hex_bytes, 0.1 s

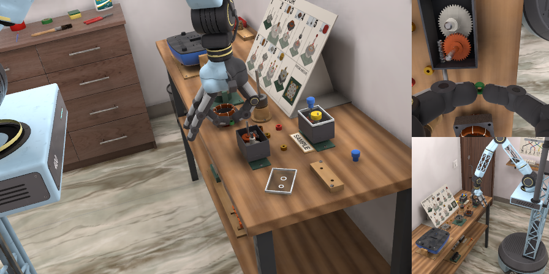R -23 534 954, 1 100 1, -99 1 -15, 5, tips 0 -16 158, 30 109 169, 0 13 160, -30 111 168. Camera 615, -8 51 86, 99 16 0

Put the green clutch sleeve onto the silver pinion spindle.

87E794780806804835FFF800800800800800800800800800800800800
